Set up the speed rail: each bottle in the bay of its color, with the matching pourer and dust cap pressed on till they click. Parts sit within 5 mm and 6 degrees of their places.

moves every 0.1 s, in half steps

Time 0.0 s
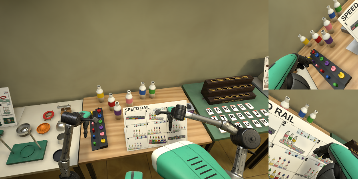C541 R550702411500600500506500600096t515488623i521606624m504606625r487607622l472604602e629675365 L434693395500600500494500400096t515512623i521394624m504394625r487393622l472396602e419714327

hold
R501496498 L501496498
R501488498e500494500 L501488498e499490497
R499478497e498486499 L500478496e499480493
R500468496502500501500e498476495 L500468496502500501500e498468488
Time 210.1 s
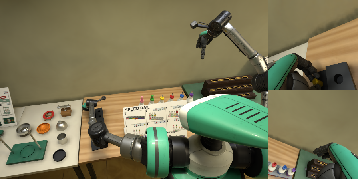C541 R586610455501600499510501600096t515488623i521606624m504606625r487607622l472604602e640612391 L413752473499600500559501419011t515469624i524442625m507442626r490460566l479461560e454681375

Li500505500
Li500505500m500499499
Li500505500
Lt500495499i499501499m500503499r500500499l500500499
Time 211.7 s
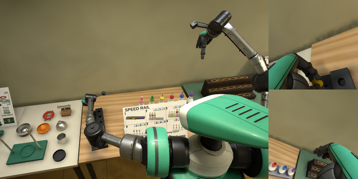C541 R586610455501600499510501600096t515488623i521606624m504606625r487607622l472604602e640612391 L416737473499600500555500417007t515467624i523447625m506442625r490459557l478459552e451677371

L552406501500510500500t501486495i498506497r499499499l500499499
L571414503500512500500t501484494i499506497m500510495e486468483
L583424506498512499500t501483494m499511495r500498499
L593436508499512497500t501483494i499505498
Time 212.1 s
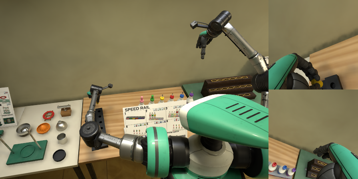C541 R586610455501600499510501600096t515488623i521606624m504606625r487607622l472604602e640611391 L431719474499600500548501412005t515466623i524449624m506442625r490457556l478458551e448670367

L602446512499512497500m499512494
L605454515498512499500
L606458518498510499500
L606464518500510500500
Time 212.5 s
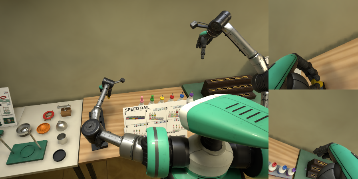C541 R586610455501600499510501600096t515488623i521606624m504606625r487607622l472604602e640611391 L453709478499600500541500409005t515466623i523449624m506442625r490457556l478458551e449670371

L608470519500512500500
L608472519500512500500t500483494i499503499e524500541
L610476518498512499500e528498545
L611478516498512499500t499486495i499502499
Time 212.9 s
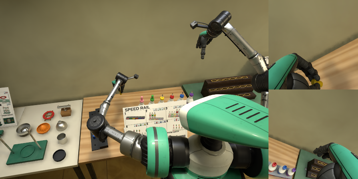C541 R586610455501600499510501600096t515488623i521606624m504606625r487607622l472604602e640612392 L476704483499600500533500406005t515466623i523449624m506442625r490457556l478458551e454671379

L612482514501512498500t499490497i500501500m500511495
L611484511501510498500
L611486507500510500500
L612488503500512500500
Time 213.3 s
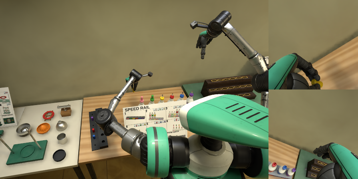C541 R586610455501600499510501600096t515488623i521606624m504606625r487607622l472604602e640612391 L500701486500600500525500403006t515467624i524449624m507442625r490457556l478458551e462672389

L613490497500512500500e541496540
L613492491500512500500
L612492484500512500500
L609494476500510500500t499488496i499500500
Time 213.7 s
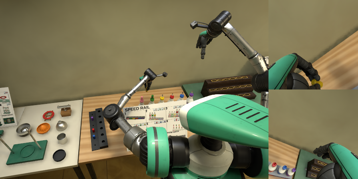C541 R586610455501600499510501600096t515488623i521606624m504606625r487607622l472604602e640612391 L524699484500600500517500401006t515467624i524449624m507442625r490457556l478458551e471672397

L605496470500510500500
L601498464500512500500t499487496m498511494
L589500461500512500500i500501500e533498519
L567500466498508499500t499488496
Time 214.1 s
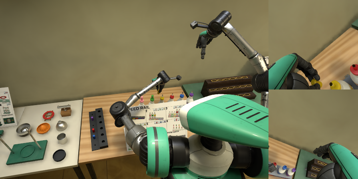C541 R587610455501600499510501600096t515488623i521606624m504606625r487607622l472604602e640612391 L544699477499600500509500400006t515466624i523448625m505443625r490457556l478458551e479673403

L545500476499506497500t499487496i500502499m500511494
L521500487t499489497m500510495
L506500496500502500500
hold
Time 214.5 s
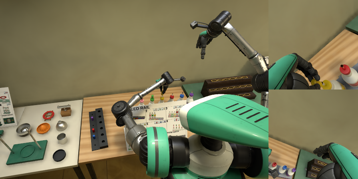C541 R586610455501600499510501600096t515488623i521606624m504606625r487607622l472604602e640612391 L549699475500600500507500400006t515466624i523449624m505443625r490457556l478458551e481673404

hold
hold
L504500502
L507502505501500503500
L505504502
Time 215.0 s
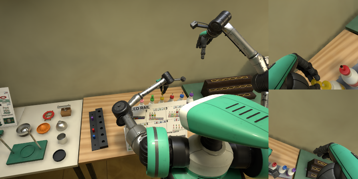C541 R586610455501600499510501600096t515488623i521606624m504606625r487607622l472604602e640612391 L549699476499600500507500400006t515466624i523449624m505443625r490457556l478458551e482673404

L502508501
L500512500t498488496
L500512500
L500510500
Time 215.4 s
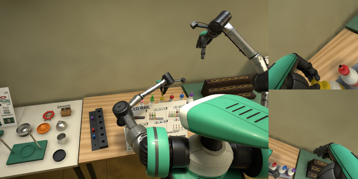C541 R586610455501600499510501600096t515488623i521606624m504606625r487607622l472604602e640612391 L549701476499600500507500400006t514466624i523449624m505443625r490457556l478458551e482674404

L500510500
L500512500
L501512498
L501510498
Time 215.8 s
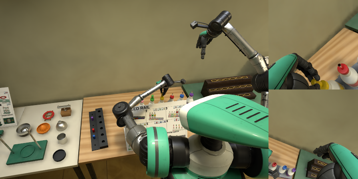C541 R586610455501600499510501600096t515488623i521606624m504606625r487607622l472604602e640612391 L549704476499600500507500400006t514466624i523449624m505443625r490457556l478458551e482675404

L500510500
L500510500
L500510500
L500510500
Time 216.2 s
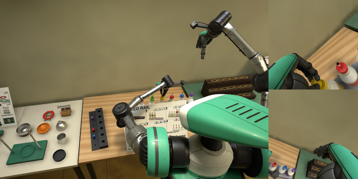C541 R586610455501600499510501600096t515488623i521606624m504606625r487607622l472604602e640612391 L550706476499600500507500400006t514466624i523449624m505443625r490457556l478458551e482676404

L500512500
L500512500
L498514499t498487495m501511494
L498514499t498485495m501512494
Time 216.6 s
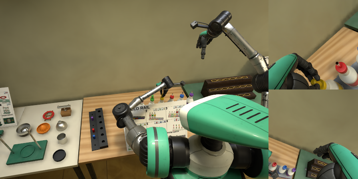C541 R587610455501600500510500600096t515488623i521606624m504606625r487607622l472604602e640611391 L550707476499600501507501400005t514466624i523449624m505443624r490457556l478458551e482677403

Lt498483494i499502499m500513494
Lt499482494
hold
Lt499483494m500512494
L500506500t499492498i500501500m500506498
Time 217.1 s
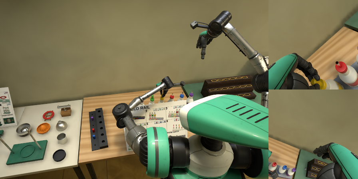C541 R587610455501600499510500600096t515488623i521606624m504606625r487607622l472604602e640612391 L550708476499600501507501400005t514466624i523448624m506443624r490457556l478458551e482677403

L500500500500500500500t500501500i500501500m500501500
L499496502t500501500i500499500m499500500
L499496502t500501500i500498500m500499500
L500488500t500501500i500497500m500498500
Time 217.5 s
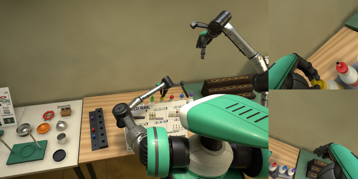C541 R586610455501600499510501600096t515488623i521606624m504606625r487607622l472604602e640612391 L549707476499600501507501400009t514469624i523448624m506442625r490457556l478458551e482677403

L501476498t500503500i500496500m500497500
L494460499t500508500i500487501m500491500r500501502l500501501
L481446505t501507500i500487501r500502506l501502505
L456450511t501503500r500502504l500502504e475472493
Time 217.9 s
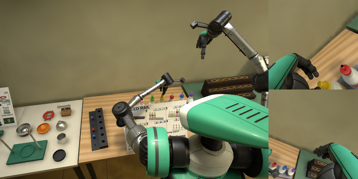C541 R587610455501600499510501600096t515488623i521606624m504606625r487607622l472604602e640611391 L548700476499600501507501400025t514475624i523436625m506434625r490458558l478459552e482674404

L425464517r500503504l501502506
L403482521i500498500r500501505
L394496521l501500504
L390508517r500499503l500500502
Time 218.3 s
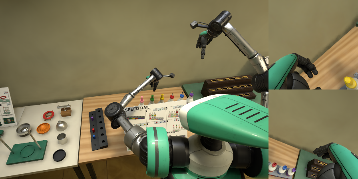C541 R586610455501600499510501600096t515488623i521606624m504606625r487607622l472604602e640612391 L529695480499600501507501400028t515475624i523432625m506432625r490460564l479461558e472671398

L391516513r500500502
L392520512
L392524507e451498452
L391526505501500498500m501500500e454494451
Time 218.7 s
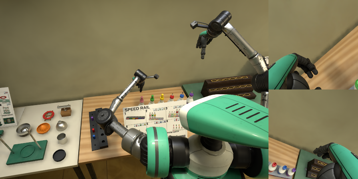C541 R586610455501600499510501600096t515488623i521606624m504606625r487607622l472604602e640612391 L509698482499600501507501400028t515475624i523432625m506432625r490460566l479461559e461672388

L393528501
L394530497
L396534494
L396536489
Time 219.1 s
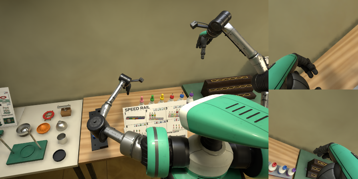C541 R586610455501600499510501600096t515488623i521606624m504606625r487607622l472604602e640612391 L483706481500600501507501400028t515475624i523432625m507432625r490460566l479461559e453672378

L396536487
L396538483
L398538479
L399540477
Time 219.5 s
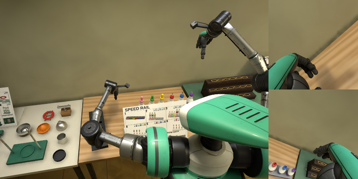C541 R586610455501600499510501600096t515488623i521606624m504606625r487607622l472604602e640612391 L461714477500600501507501400028t515475624i523432625m507432625r490460566l479461559e448671368

L402542474
L404544471
L404544469
L405546467
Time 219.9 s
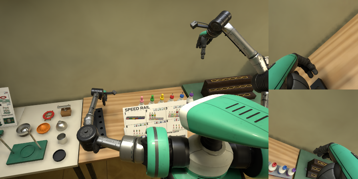C541 R586610455501600499510501600096t515488623i521606624m504606625r487607622l472604602e640612391 L440724470500600501507501400028t515475624i523432625m507432625r490460566l479461559e446670361

L407548463500498500500
L413552464
L421552465
L440548473500500500500
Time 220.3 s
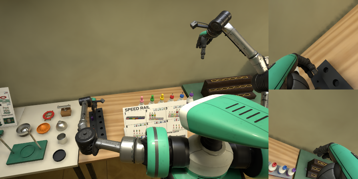C541 R586610455501600499510501600096t515488623i521606624m504606625r487607622l472604602e641612391 L422735462500600501507501400028t515475624i523432625m507432625r490460566l479461559e445671358

L462538483
L484524491
L495510496
hold
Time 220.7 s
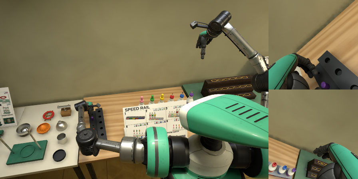C541 R586610455501600499510501600096t515488623i521606624m504606625r487607622l472604602e640612391 L417740459500600501507501400028t515475624i523432625m507432625r490460566l479461559e445672358

hold
hold
hold
L500512500
L501526498498500499500t500498500i500503500m500502500e503504508
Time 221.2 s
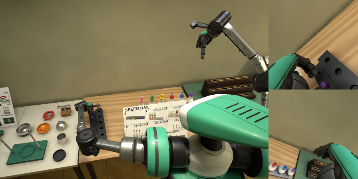C541 R586610455501600499510501600096t515488623i521606624m504606625r487607622l472604602e640612391 L417741459500600501507501400028t515475624i523432625m507432625r490460566l479461559e445673358

L501540498t500496500i500505500m500504500
L500544500t500496500m500504500
L500540500t500496500i500505500m500505500
L498524499t500496500i500505500m500505500
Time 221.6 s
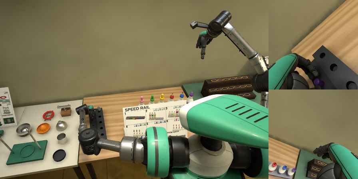C541 R586610455501600499510501600096t515488623i521606624m504606625r487607622l472604602e640612391 L417750459500600500507500400019t515471624i523437625m507436625r490460566l479461559e446676361

L500512500i500505500m500505500
Lt500497500i500505500m500505500
Lt500497500i500505500m500505500
Lt500501500i500506500m500505500
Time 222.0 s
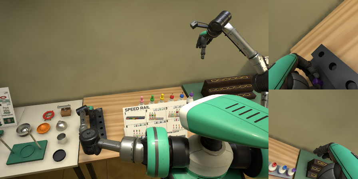C541 R586610455501600499510501600096t515488623i521606624m504606625r487607622l472604602e640612391 L417751459500600500507500400011t515468624i524442626m507442625r490460566l479461559e447676362

Lt500497499i500502499m499501499
Lt501489497i499504498m499504498r500499498l500500498
Lt502480494i498506497m499506497r500500497l501500497
Lt502479493i498508497m500508496
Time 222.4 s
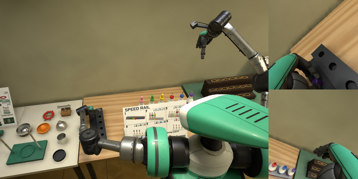C541 R586610455501600499510501600096t515488623i521606624m504606625r487607622l472604602e640612391 L417751459500600500507500400008t515467624i524444625m506443625r490460565l479461558e447676362

L501496498i498510496m500509495r500500497l501499497
L501482498m500510495r500500497
L500464500l500500498
L507438503r499500497l500500498
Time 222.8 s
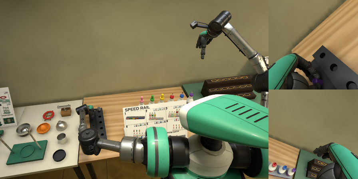C541 R586610455501600499510501600096t515488623i521606624m504606625r487607622l472604602e640612391 L417748459500600500507500400007t515466624i524444625m507443625r491460561l479460555e446675360

L519418506
L536410512r500499497l500499498
L556414518
L572424525
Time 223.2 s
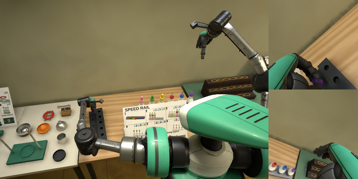C541 R586610455501600499510501600096t515488623i521606624m504606625r487607622l472604602e640612391 L424730462500600500507500400007t515466624i524444625m507443625r490459558l479460552e444669357

L582432527r500499498l500499499
L590440529
L594448530
L596454529r499499499l500499499
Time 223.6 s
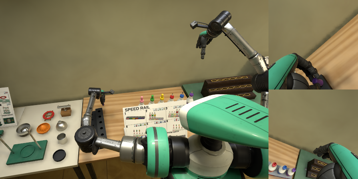C541 R586610455501600499510501600096t515488623i521606624m504606625r487607622l472604602e640612391 L442717468500600500508500400007t515466624i524444625m507443625r490458556l478459551e445668360

L599458528e513502536
L600462526
L601466525
L603470524500502500500
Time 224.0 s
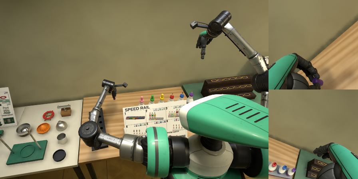C541 R586610455501600499510501600096t515488623i521606624m504606625r487607622l472604602e640612391 L463709475500600500508500400007t515466624i524444625m507443625r490458556l478458551e448669368

L603470524
L605474520
L606476518
L606478516
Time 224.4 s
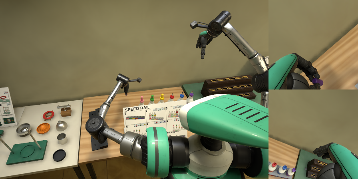C541 R586610455501600499510501600096t515488623i521606624m504606625r487607622l472604602e640612391 L485704480500600500507500400007t515466624i524444625m507443625r490458556l478458551e454672379

L608478517e543502556
L607482514e546498555
L608482513e549498552
L607484510e555500553
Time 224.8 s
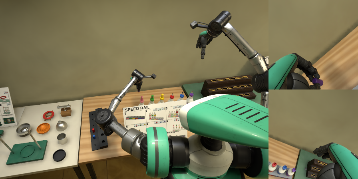C541 R586610455501600499510501600096t515488623i521606624m504606625r487607622l472604602e640612392 L508700484500600500507500400007t515466624i524444625m507443625r490458556l478458551e463672391

L610484509e561498551
L609488506e562498547
L609488506502500501500e566496544
L609490504e571494542
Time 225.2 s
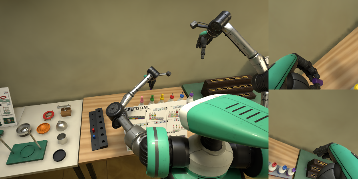C541 R586610455501600499510501600096t515488623i521606624m504606625r487607622l472604602e640612392 L531697486500600500507500400007t515466624i524444625m507443625r490458556l478458551e476672401

L610490503e574490539
L610492498
L609494495
L609494495
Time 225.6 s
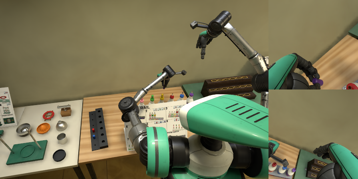C541 R586610455501600499510501600096t515488623i521606624m504606625r487607622l472604602e640612391 L552696487500600500507500400007t515466624i524444625m507443625r490458556l478458551e493670409

L609496495
L608498493e588484514
L609500491e590482509
L610502489e593484502
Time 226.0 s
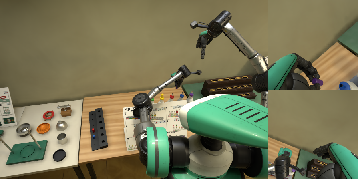C541 R586610455501600499510501600096t515488623i521606624m504606625r487607622l472604602e640612391 L575695487500600500507500400007t515466624i524444625m507443625r490458556l478458551e512667413

L609504487e596484494
L602508486e588472488
L591514487e578462486
L563518491e558472488
